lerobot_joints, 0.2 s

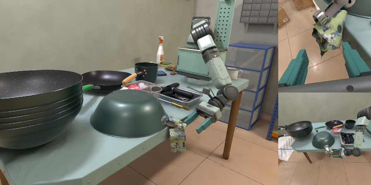R joints -28 90 29 66 -124 67 -41, 581 308 689, 84 -23 -50, -26 -96 0, 63. Camera 1301 689 1110, -67 -66 -33, -70 71 2
{"j1.pos": -28.4, "j2.pos": 90.3, "j3.pos": 29.3, "j4.pos": 65.6, "j5.pos": -124.0, "j6.pos": 67.3, "j7.pos": -40.9, "grip.pos": 67}

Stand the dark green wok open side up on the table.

{"j1.pos": -28.3, "j2.pos": 90.9, "j3.pos": 29.1, "j4.pos": 64.0, "j5.pos": -123.9, "j6.pos": 66.3, "j7.pos": -41.8, "grip.pos": 67}
